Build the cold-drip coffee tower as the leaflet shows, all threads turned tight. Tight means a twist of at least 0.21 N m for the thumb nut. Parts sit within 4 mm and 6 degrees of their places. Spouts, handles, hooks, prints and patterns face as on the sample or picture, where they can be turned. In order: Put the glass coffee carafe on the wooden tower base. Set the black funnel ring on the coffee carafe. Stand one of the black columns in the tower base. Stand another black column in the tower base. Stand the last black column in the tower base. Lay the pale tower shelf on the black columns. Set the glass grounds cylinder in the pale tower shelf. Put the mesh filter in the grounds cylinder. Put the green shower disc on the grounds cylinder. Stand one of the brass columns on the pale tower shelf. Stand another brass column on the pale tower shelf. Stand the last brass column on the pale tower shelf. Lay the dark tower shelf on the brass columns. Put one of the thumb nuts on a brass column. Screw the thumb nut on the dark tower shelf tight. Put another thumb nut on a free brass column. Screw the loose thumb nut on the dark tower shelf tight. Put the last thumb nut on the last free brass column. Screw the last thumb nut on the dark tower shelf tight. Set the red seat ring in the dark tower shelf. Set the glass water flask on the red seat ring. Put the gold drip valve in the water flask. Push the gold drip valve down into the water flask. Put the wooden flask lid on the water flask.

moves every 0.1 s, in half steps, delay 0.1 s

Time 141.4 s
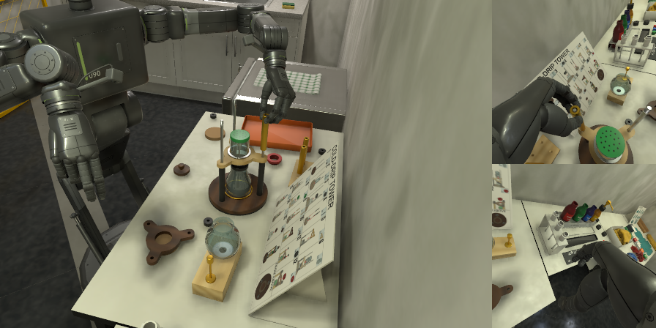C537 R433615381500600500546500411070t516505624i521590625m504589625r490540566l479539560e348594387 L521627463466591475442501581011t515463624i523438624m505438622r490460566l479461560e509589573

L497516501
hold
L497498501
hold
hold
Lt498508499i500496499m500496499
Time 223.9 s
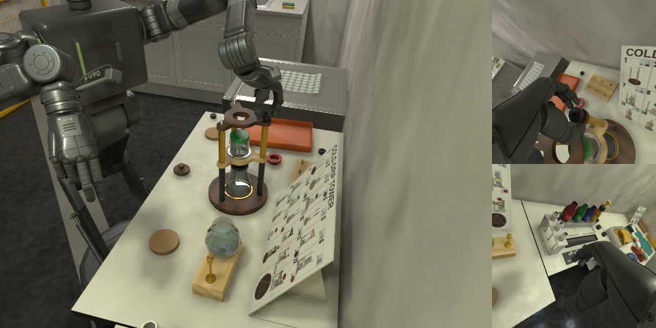C537 R432615381500600500546500411070t516505624i521590625m504589625r490540566l479539560e348593387 L521621462500600500438500422035t514478624i523428626m507428626r490460566l478461559e497555518

hold
hold
hold
Lt500495500i500507500m500506500
L499498502500506500500
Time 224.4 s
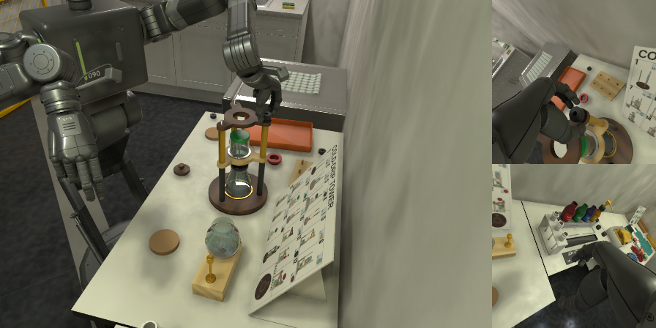C537 R432615381500600500546500411070t516505624i521590625m504589625r490540566l479539560e348593387 L521620462500600500441500419033t515477624i524430626m507429626r490460566l478461559e497555518

L499498502499530502500t500495500m500506499
L501498503499558502500t501499500i500503499m500502499
L500496504500584500500t501496499i500504499m500503499r500500499l501500499e514480561
L499498504500600500500t501491497i499506498m500504498r500500497l501500497
L499498504500606500500t500488497i499506498m499505498
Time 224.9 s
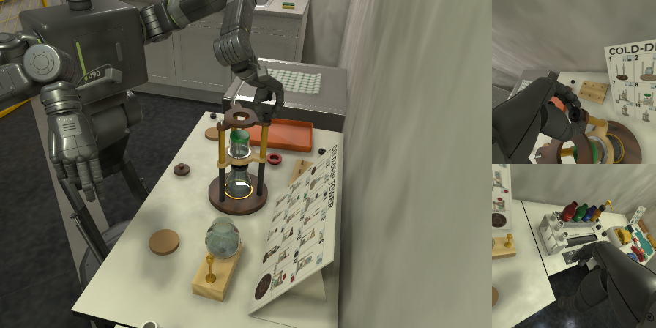C537 R432615381500600501546500411070t516505624i521590625m504589625r490540566l479539560e348593387 L521621462500600501407500464022t517473624i524436625m507435625r490460565l479461558e500552530

L499498504498608499500t499489497r500500497e523504598
L500498504497610501500i499506499m500505499r500500497l500500498
L500496504499608502500t498489497l500500498
L500496504500604500500r500500497l500499498e518538590
L500498504498600499500
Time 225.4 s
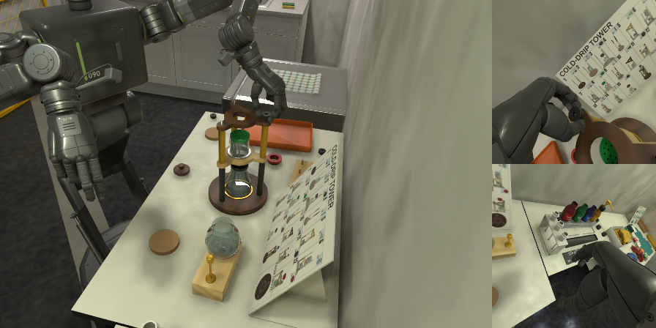C537 R432615381500600500546500411070t516505624i521590625m504589625r490540566l479539560e348593387 L521621462500600501418499557021t516472624i523437625m507435625r490460560l479460555e506557554

L500498504498592499500t498491498m500504499r500499497l500499498e510538559
L502498505497584501500t498492498i500504498l500499498
L503498503499580502500t498493499m500503499l500499498
L503498503499580502500t498494499i500503499r499499499l500499498
L503496503499582502500
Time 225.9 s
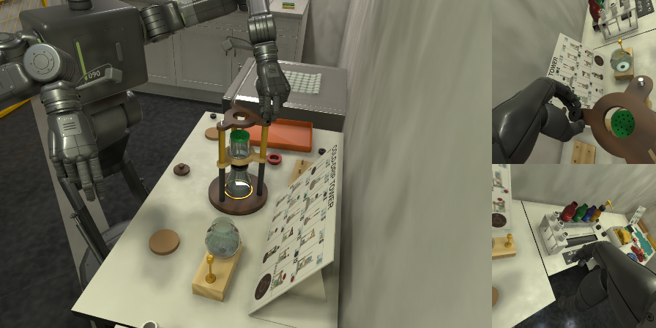C537 R432615381500600500546500411070t516505624i521590625m504589625r490540566l479539560e348593387 L521621462500600501482499598022t516472624i524437625m507435625r490459557l478459552e508567563

L503498503499586502500t497494498m500502499r500498499
L504498501499590502500t497495498l500500501
L504498501499594502500t497497499i499502499m500502499r500499501
L504498501499602502500t497496499i499503499l501501502e506524419
L502496501499606502500t497491498i499505499m499504499l501501501
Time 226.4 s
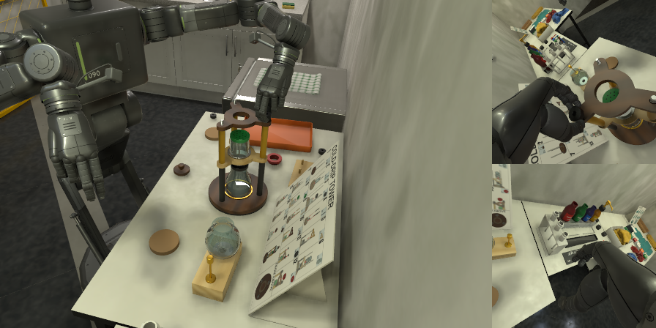C537 R432615381500600500546500411070t516505624i521590625m504589625r490540566l479539560e348593387 L521621463501600500560499580023t515472624i524435625m507434625r490458557l478459552e511577551

L500498500499610502500t499489497i499508498m499506498r500500499l501500500
L497498501502606501500t500491498i499509498l500499499e480506380
L497498503502590501500r500499498
L497496503502570501500t500493499i499508498m500504499l500500499
L499496504502540501500t501494499i499507498m500503499
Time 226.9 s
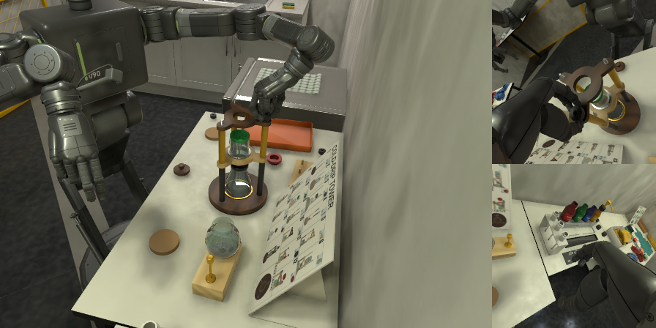C537 R432615381500600500546500411070t516505624i521590625m504589625r490540566l479539560e348593387 L521620462500600500600500507021t513471624i524435626m506436625r490457556l478458551e508579525

Lt501495499i499506499m500502500
L499498504500502500500t501498499i499504499m501500500r500501501l500500501
Lr500501502l501501502
Lt500498500r500501502
Lt500499500i500502500m499500500r500500501l500500501
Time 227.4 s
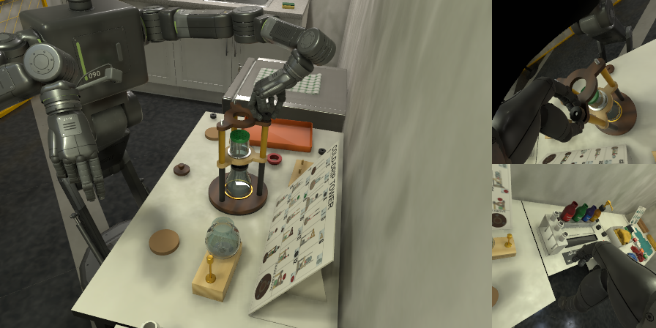C537 R432615381500600500546500411070t516505624i521590625m504589625r490540566l479539560e348593387 L521620462500600500600500501023t514473624i524435626m507436625r490458558l479459553e507579523

L501498503500498500500t500499500i500499500m499500500r500499498l500500499
L501498503500478500500t500501500m500499500
L499500504500450500500i500498500m500498500l500499499e517494553
L500500504500424500500t500503500i500498500m500497500l500499499
L500498504498404499500t500504500i500496500m500496500
L499496504498394499500t501504500i500495500m500495500r500501502l500500502e515496614
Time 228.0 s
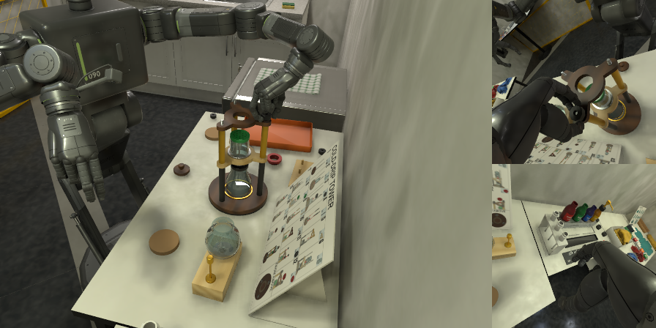C537 R432615381500600501546500411070t516505624i521590625m504589625r490540566l479539560e348594387 L522621462501600501591499541028t514475624i524432626m506433625r490457556l478458551e511578539

L497496503497390501500i500496499r500502506l501502505
L496498500497392501500i500498499r500501504l500501503e497478595
L496498500498398499500l501502505
L496496500498404499500r500500502e484450554
L497496501497414501500l501501504
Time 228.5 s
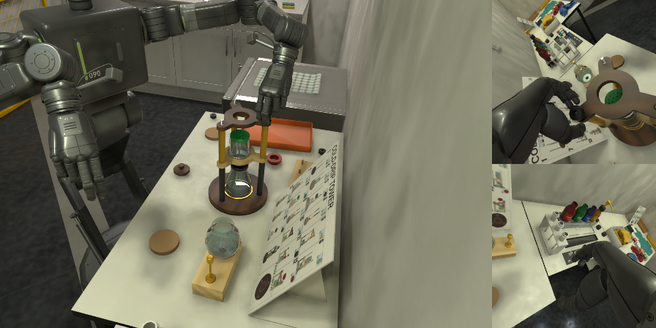C537 R432615381500600500546500411070t516505624i521590625m504589625r490540566l479539560e348593387 L522621462501600501520499598035t515478624i524428625m506428625r490458561l479460557e509571561

L497496501497418501500l500500502
L497498501500418500500i500501500r499500502
L497498501500420500500
L498498499500418500500r500500502e495474473
L498498499500412500500
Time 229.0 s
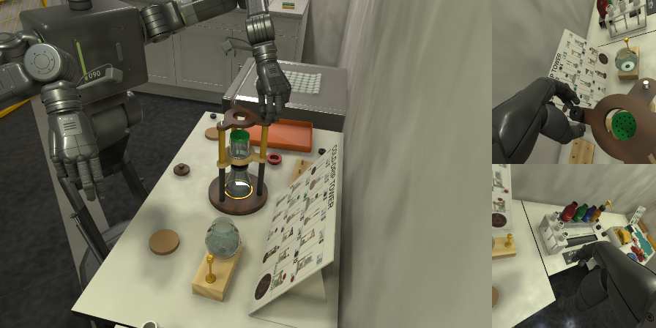C537 R432615381500600500546500411070t516505624i521590625m504589625r490540566l479539560e348593387 L521621463500600500448500586035t515478624i524429625m506428625r490459564l478461559e506561561

L498498499500404500500
L500498500500396500500r500501501e486462418
L500496500500392500500
L497496501500392500500e477472400
L497498501502392501500
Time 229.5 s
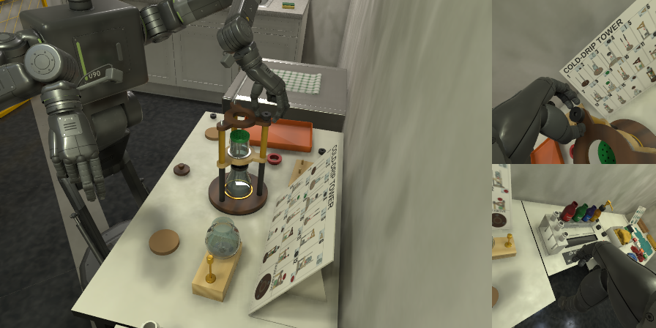C537 R432615381500600500546500411070t516505624i521590625m504589625r490540566l479539560e348593387 L522621462500600500401500513035t515478624i524429625m506428625r490460566l479461559e503553541

L499498502502390501500
L497500503502390501500e475508406
L497498503500404500500
L497498503500420500500
L499500504500452500500
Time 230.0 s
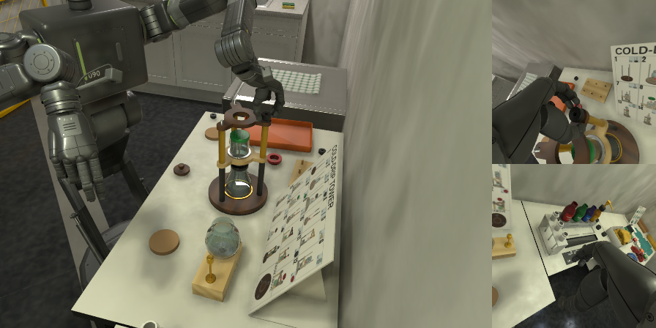C537 R432615381500600500546500411070t516505624i521590625m504589625r490540566l479539560e348593387 L521620462500600500429500429035t515478624i524429625m506428625r490460566l479461559e498555520

hold
L500498504
hold
hold
Lt500495500i500504500m500505500
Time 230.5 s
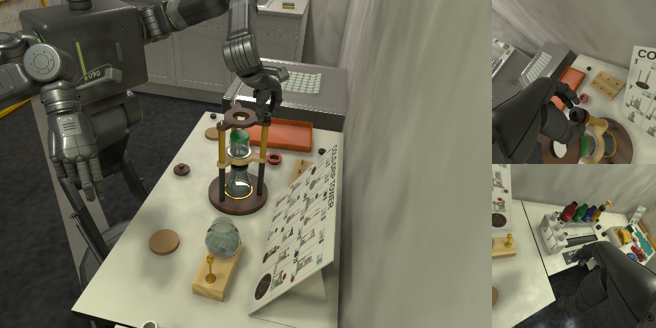C537 R432615381500600500546500411070t516505624i521590625m504589625r490540566l479539560e348593387 L521621462500600500440500420035t515478624i524429625m506428625r490460566l479461559e498556518

L499498502500506500500
L499498502500530500500i500504500m500505500
L500498504500558500500t501500500i499500500m500501500e508482537
L500498504499584502500t501495499i499502500m500503499r500500499l500500499
L500498504499600502500t501491498i499503499m500504498r500500497l501500497
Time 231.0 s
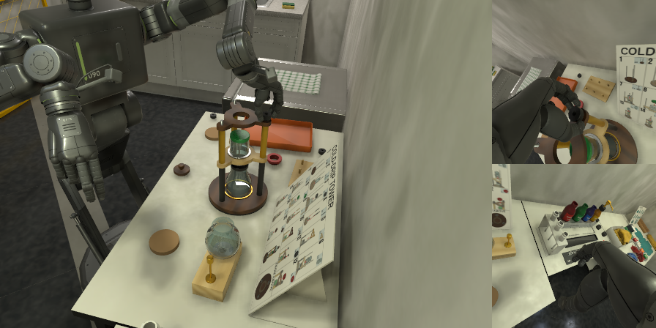C537 R432615381500600501546500411070t516505624i521590625m504589625r490540566l479539560e348593387 L521621462500600500415500448026t515473624i523433625m506433625r490460565l478461559e500553526

L499498504500606500500t501490498i500504499m500505498e521494589
L499498504500608500500i500503499r500500497l501499497
L500498504498606499500t498490497i500503499m500505498r500500497l501500498
L501498503497606501500l500500498e521528599
L501498503498606499500t498490497i500504499m500506498r500500497l500500498
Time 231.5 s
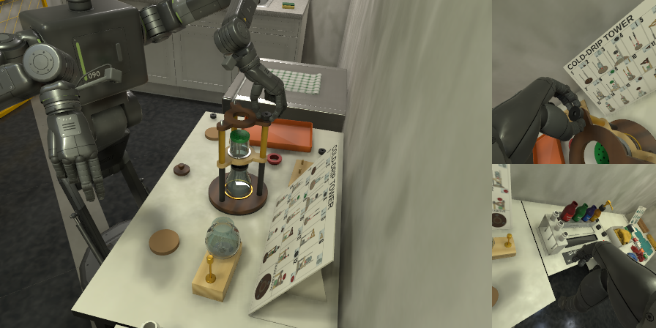C537 R432615381500600500546500411070t516505624i521590625m504589625r490540566l479539560e348594387 L521621462500600501409499540021t517471624i523436624m506435624r490460561l479460555e505556550

L501496503498604499500l500500498
L501496503498594499500r500499497l500499498e509538561
L501496503497586501500
L502496501499580502500
L502496501499580502500t497490497r499499499l500499499
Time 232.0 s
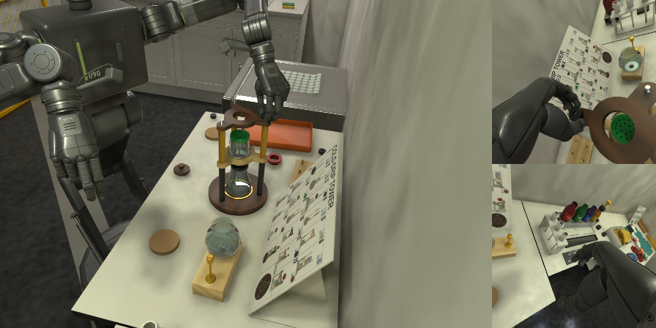C537 R432615381500600500546500411070t516505624i521590625m504589625r490540566l479539560e348593387 L521621462500600501469499595021t517471624i524436624m506435625r490459557l479459552e508566563

L502496501499580502500
L502496501499582502500
L502496501499588502500r500499499l500499499
L502496501499594502500
L502496501499600502500e506524419
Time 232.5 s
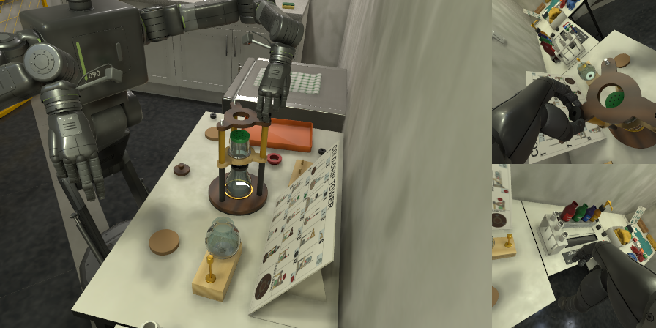C537 R432615381500600500546500411070t516505624i521590625m504589625r490540566l479539560e348593387 L521621463501600501545499589021t517471624i524436624m506435625r490458556l478458551e511576556

L500496500499604502500
L501496498499608502500
L501496498499606502500e481504378
L498496499502592501500
L498496499502572501500t496491497r500499500
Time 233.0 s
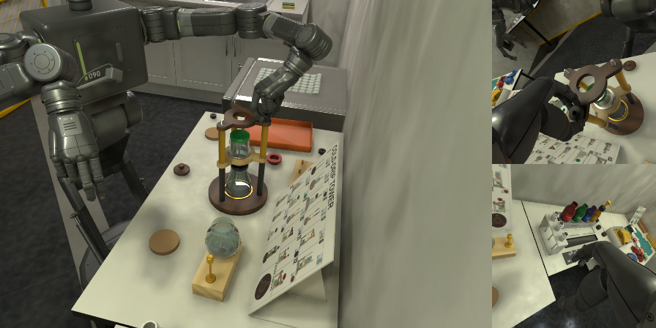C537 R433615381500600500546500411070t516505624i521590625m504589625r490540566l479539560e348594387 L522621463501600499598499518021t517470623i524435624m506434625r490458556l478458551e509579529

L498496499502538501500
hold
hold
hold
Lt496492498m500506498
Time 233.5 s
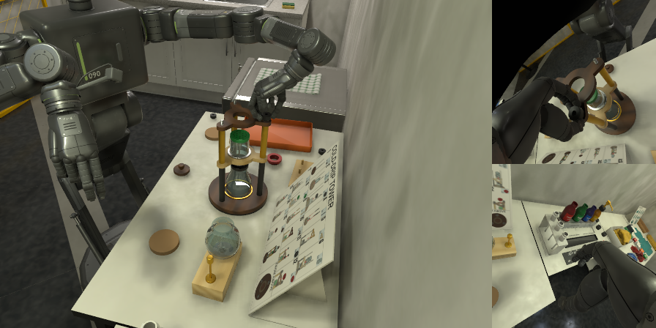C537 R432615381500600500546500411070t516505624i521590625m504589625r490540566l479539560e348594387 L522621463500600500600500501021t516470623i524435624m506434625r490457556l478458551e507579523

L498496499500494500500t498496499i499502499m500503499
L498496499500470500500t500501500i500499500m500499500
L498496499499440502500e518494562
L497498501499414502500t500502500i500498500m500499500
L497498501500398500500t500502500i500498500m500498500
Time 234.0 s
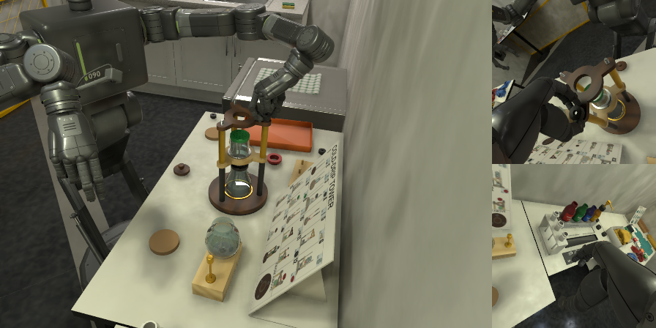C537 R432615381500600501546500411070t516505624i521590625m504589625r490540566l479539560e348594387 L522621462501600500592499538025t516472624i524433625m507433625r490457556l478458551e510578535

L497496503499392502500t500503500i500498500m500497500
L497496503499392502500e502484605
L497496503499398502500
L496496500497402501500t500502500i500499500m500499500r500500503l500500502e490464569
L496498499498408499500i499498500m500499500r500500504l501502505
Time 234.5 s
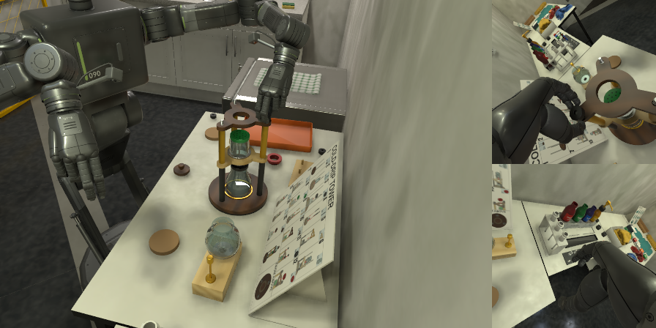C537 R432615381500600500546500411070t516505624i521590625m504589625r490540566l479539560e348593387 L522621462500600501524499597030t516475624i524431625m507430625r490457557l478458551e510573560

L498498499498416499500t499502501i499498501r500501504l501503506e485454529
L497498501499418502500t499502501r500503504l500501503
L497496501499418502500r500503504l500500502
L497496501500420500500l500500502e493470485
L497498501501414498500r500500502e502496471
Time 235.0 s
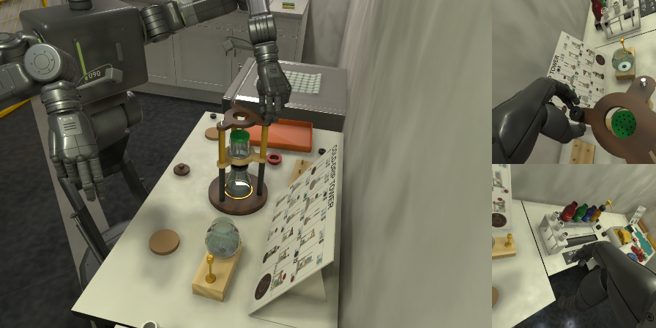C537 R432615381500600500546500411070t516505624i521590625m504589625r490540566l479539560e348593387 L521621462500600501452499588035t515478625i523429626m507429625r490460564l478460557e507563562

L500498500500404500500r500500502e505502451
L501498498500396500500l501500501
L500498500500392500500
L497498501501390498500e485472403
L497498501501392498500l500501501
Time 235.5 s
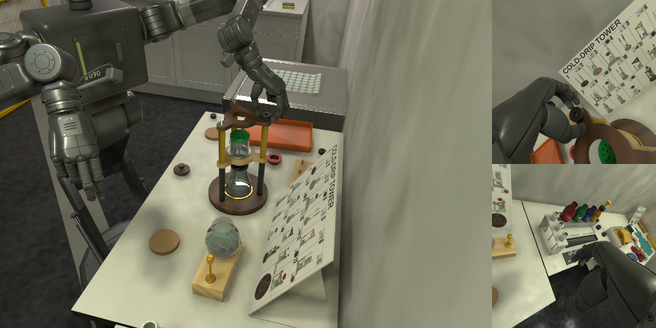C537 R433615381500600500546500411070t516505624i521590625m504589625r490540566l479539560e348594387 L522621462500600500401500514035t515478625i523429626m507429625r490460565l479460559e506560544

L497496501502392501500e473480399
L499498502501390503500
L499498502502396501500e473502411
L497500503502410501500e476506427
L497498503500432500500e475496446
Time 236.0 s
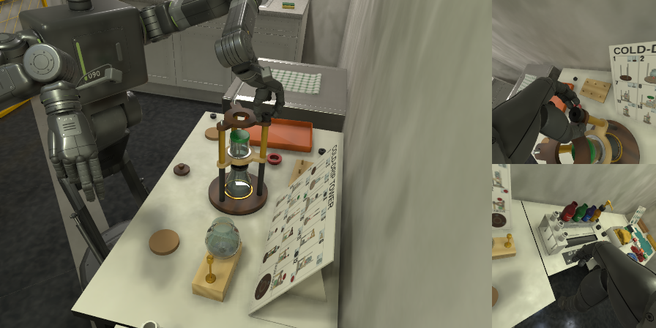C537 R432615381500600500546500411070t516505624i521590625m504589625r490540566l479539560e348593387 L521621462500600500429500429035t515478625i523429626m507429625r490460566l479461560e500558521

L499498504500466500500
hold
hold
L500498504500500500500
Lt500497500i500503500m500501500
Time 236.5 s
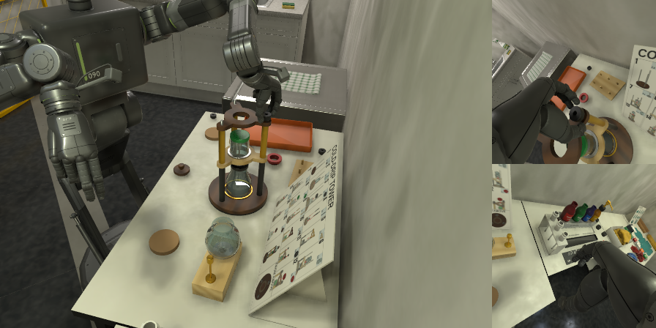C537 R432615381500600500546500411070t516505624i521590625m504589625r490540566l479539560e348593387 L521621462500600500441500419035t515478625i523429626m507429625r490460566l479461560e498557518

Lt500494500i500506500m500505500
L499500502500504500500i500506500
L499500504500526500500t500496500m500505500
L500498504498552499500t500496499i500503499m500501499
L500496504498578499500t500492498i500504499m500503499r500499498l500499498e513480556
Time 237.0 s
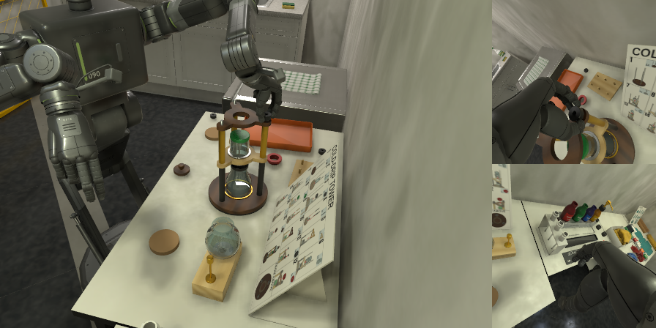C537 R432615381500600501546500411070t516505624i521590625m504589625r490540566l479539560e348594387 L521621462500600500427500431023t516473625i524435626m507434625r490460566l479461560e499556522

L500498504500598500500t500491498r500500497l501500497
L500498504500606500500t499490497i499504499m500503499r500500497l501499497e521492587
L500498504500610500500t499489497m500503499r500500497l501499497
L500498504500610500500r500500497e522514602
L500498504499610502500t499491498r500500497l500500498
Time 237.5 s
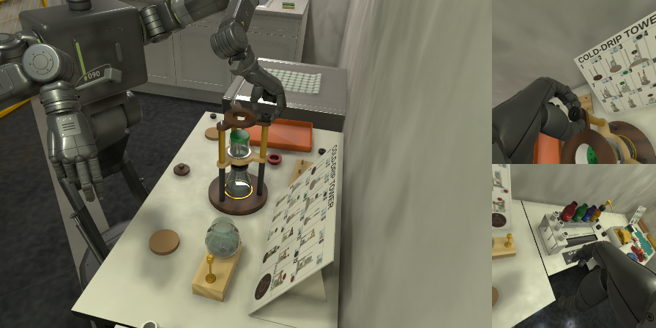C537 R432615381500600500546500411070t516505624i521590625m504589625r490540566l479539560e348594387 L521621462500600501402500518021t516471624i523436625m507434625r490460561l479460555e504555544

L500498504497608501500r500500497l500500498e517534594
L502498505497604501500t498492498l500500498
L502496505498596499500i500503499r500499498l500499498
L503496503498590499500t498493498m500502499r500499498l500499498
L504496501498586499500i500503499
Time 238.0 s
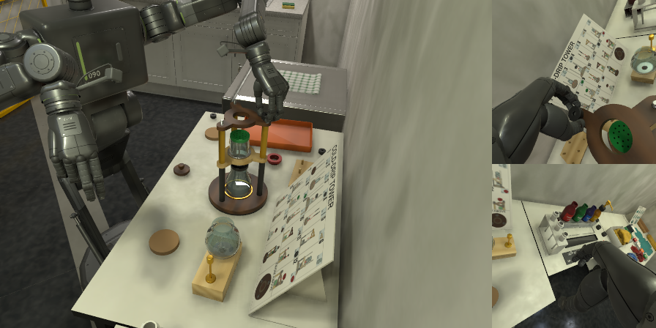C537 R432615381500600500546500411070t516505624i521590625m504589625r490540566l479539560e348593387 L521621462500600501453499588022t516471624i524436625m507434625r490459558l478459552e508565562

L504496501497584501500t498494498r499499499l500499499
L504496501497580501500t498492498r499498499
L504496501499582502500t498490497i499504499m499503499
L504496501500588500500t498488497m499504499
L502496501500594500500i499505499
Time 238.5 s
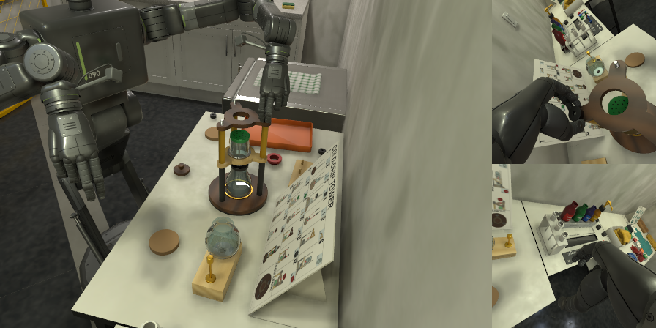C537 R432615381500600500546500411070t516505624i521590625m504589625r490540566l479539560e348593387 L521621463501600501526499596021t517471624i524436625m506434625r490458556l478458551e511575559

L503496499499602502500i499506499m500505499e506524421
L503496499499606502500t497489497
L501496498499610502500t497491497e492510384
L501496498499604502500t496493498i499505499m500504499
L499496497499594502500t496495499i500504499m500503499
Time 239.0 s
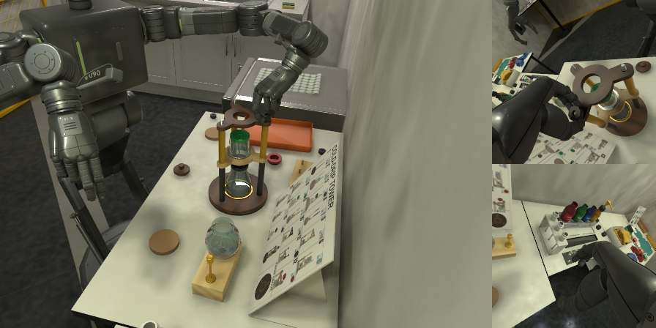C537 R433615381500600500546500411070t516505624i521590625m504589625r490540566l479539560e348593387 L522621463500600500593500536021t516470624i524435626m506434625r490458556l478458551e510580535

L498496499500576500500t496497499i500503499m500502499r500500501e474494409
L498496499500542500500t497497499m500501499r500500502l501501501
Lt498498499i499502499r500501503l501501502
Lr500501503l501501503
Lt498494498i499504499m500504499r500500501l500501502
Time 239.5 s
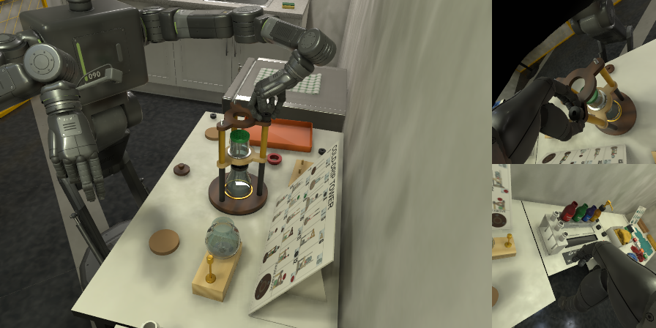C537 R432615381500600500546500411070t516505624i521590625m504589625r490540566l479539560e348594387 L522621463500600500600500502023t515472624i524435625m506433625r490458559l479459553e507579524

Lt499490498i499506499m500505499r500499499l500500499
Lt499496499i500503499m500502499r500500499l500500499
Lt500501500i500499500m500499500
L496498499500480500500t500502500m500498500
L498498499500452500500t500502500i500498500m500498500
L499498504500424500500t499502500i500498500m500497500
L499498504500404500500t500503500i500496500m500496500e521494606
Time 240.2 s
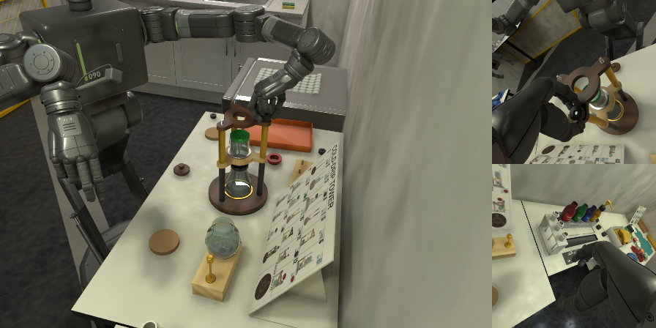C537 R432615381500600500546500411070t516505624i521590625m504589625r490540566l479539560e348594387 L522621462500600500597500525027t516473624i524433626m506431625r490458559l478459553e510580533

L499496504500394500500t500503500m500498500
L499496504499388502500t500503500i500497500r500500502l500500502
L497498503497392501500r500501505e498484597
L497498501498400499500e491468578
L497498501498406499500r500501504l500500502e486456555
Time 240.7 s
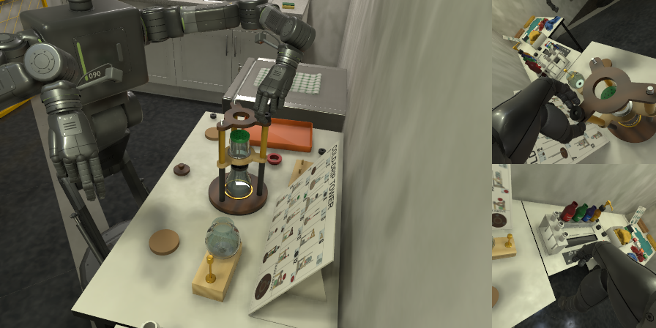C537 R432615381500600500546500411070t516505624i521590625m504589625r490540566l479539560e348593387 L521621462500600501537499593034t515477624i524429626m506429625r490459562l478459555e511575559

L497498501498412499500r500500502
L497498501500418500500r500500502
L498496499499420502500t500501500l500500502
L498498499499418502500r500500501
L497498501500416500500e496474477
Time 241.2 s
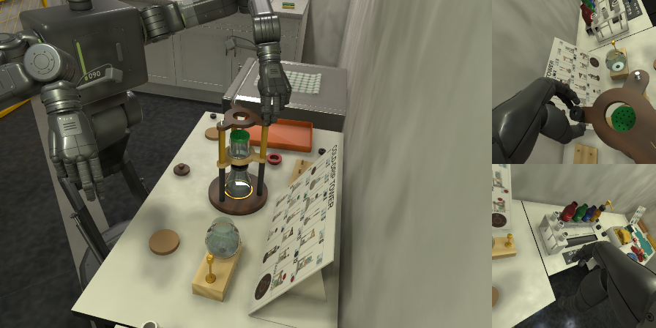C537 R432615381500600500546500411070t516505624i521590625m504589625r490540566l479539560e348594387 L521621462500600500462500592034t515477624i524428626m506429625r490460565l478460557e507564563

L497498501501408498500
L498498499500400500500l501501502
L500498500500392500500e487462414
L500496500500388500500l501501501
L500496500501388498500
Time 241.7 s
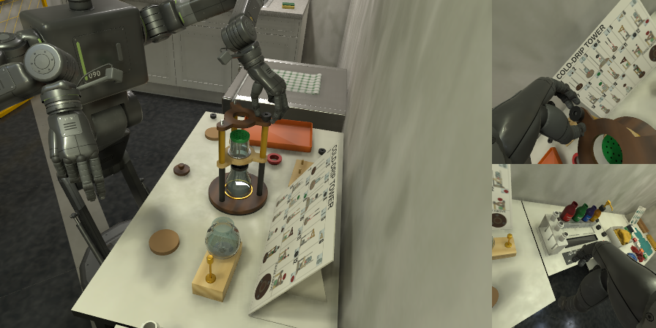C537 R433615381500600500546500411070t516505624i521590625m504589625r490540566l479539560e348594387 L521621462499600500405500530035t515478624i524428626m506429625r490460566l479461560e505557546

L497498501502390501500e477486395
L497500503502398501500
L497498503502414501500
L497498503502444501500
L499498504
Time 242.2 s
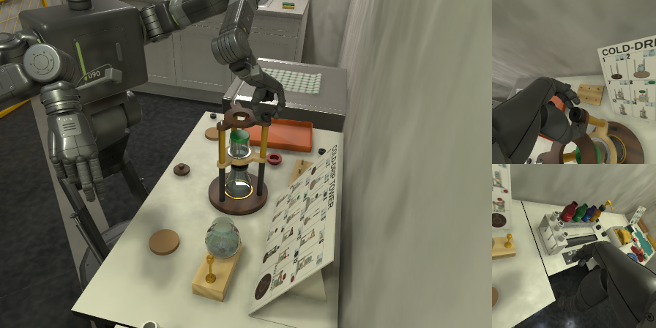C537 R432615381500600500546500411070t516505624i521590625m504589625r490540566l479539560e348593387 L521621462500600500416500446035t515478624i524428626m506429625r490460566l479461560e501556525

L500498504500496500500
hold
hold
L499500502t500497500i499505500m500503500
Lt500496500i499506500m500505500
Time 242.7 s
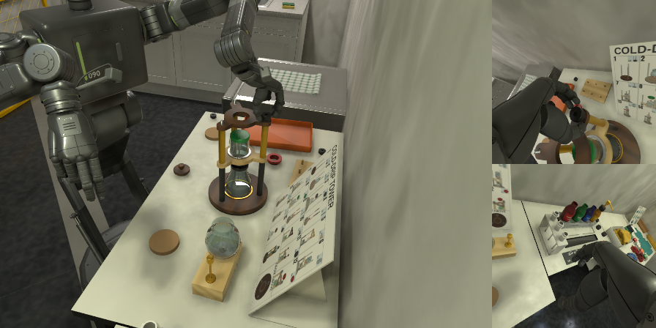C537 R432615381500600500546500411070t516505624i521590625m504589625r490540566l479539560e348593387 L521621462500600500419500442034t515478624i524429626m506429625r490460566l479461560e501556525

Lt500496500i500506500
Lt500496500i500506500m500505500
L499498504500502500500i500506500m500505500
Lt499501500i500501499m500505500
Lt501485496i499508497m499506497r500500499l500500499
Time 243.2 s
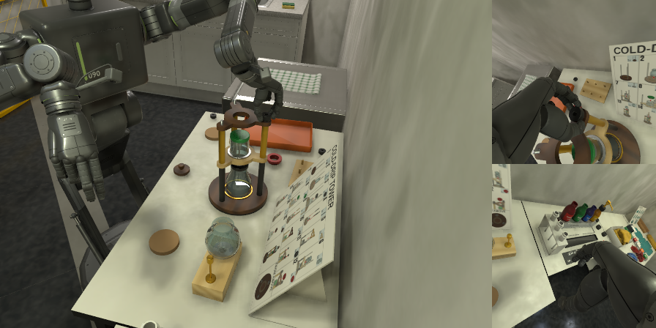C537 R432615381500600500546500411070t516505624i521590625m504589625r490540566l479539560e348593387 L521621462500600500418500442024t516474624i524436626m507435626r490460566l479461560e501556525

L499498502500504500500t503469488i497516494m499513494r500500497l500500497
L499498502500516500500t504466486i497518494m499514493l501500497
L499496502498530499500t503471489i498516495m500512495r500500497e504490525
L499496502497544501500t503471489i498517494m500513494r500500497l501499498
L499498502500552500500l500500498
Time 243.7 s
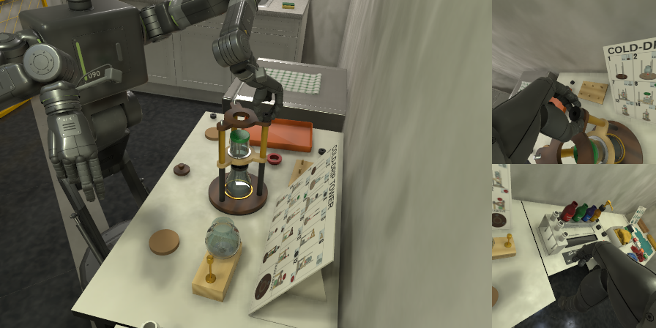C537 R432615381500600500546500411070t516505624i521590625m504589625r490540566l479539560e348593387 L521621462500600500411500455020t515471624i524437626m506437625r490460562l479461556e502555529

L499498502500556500500r500500497l500500498
L499496502500556500500l500500498
L499496502499556502500r500499497l500499498e510502553
L499498502497556501500
L499498502498556499500r500499498l500499498
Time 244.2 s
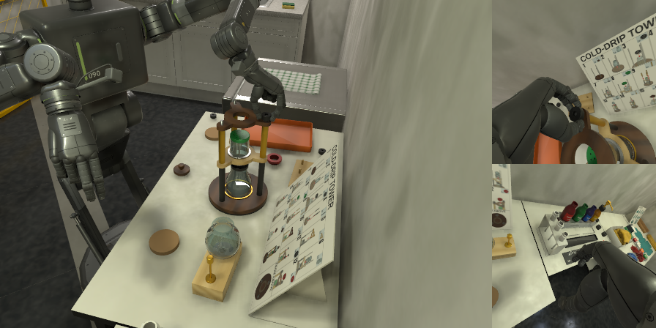C537 R432615381500600500546500411070t516505624i521590625m504589625r490540566l479539560e348594387 L521621462500600501400500505020t515472624i524437625m507437625r490459558l479460553e505556542

L499496502500554500500
L499496502500554500500e508512548
L499498502500556500500t504470488r499499499l500499499
L499496502498556499500
L499496502500556500500
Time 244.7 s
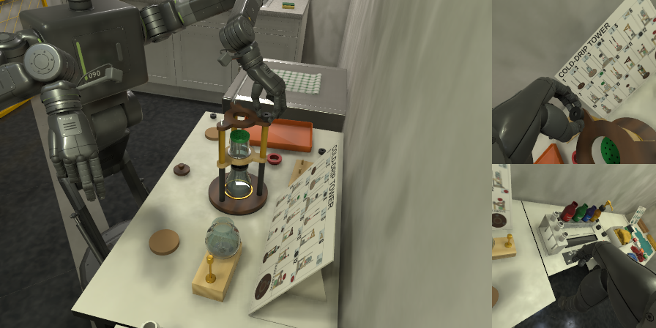C537 R432615381500600500546500411070t516505624i521590625m504589625r490540566l479539560e348593387 L521621462500600501415500553020t515472624i524437625m507437625r490458557l478458551e507560555

L499496502500556500500m499512495r500499499e503518537
L499496502500556500500
L499496502498554499500t503468487i497518493m499513494
L499496502500554500500t503464484i497520492m499514493r500499500
L499496502500556500500t503461481i496522491m499516492
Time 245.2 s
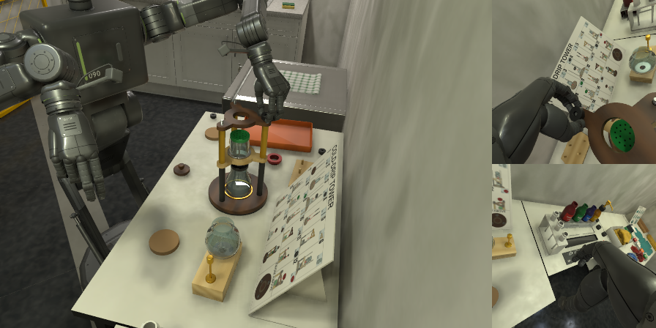C537 R432615381500600500546500411070t516505624i521590625m504589625r490540566l479539560e348593387 L521621462500600500451500587020t517472624i524437625m506438624r490457556l478458551e508566563

L499496502500558500500t504459479i496523490m500517491
L499496502498558499500t503460480e506522502
L499496502500556500500t501461480i496524490m501516492
L497496501500556500500
L496496500500556500500
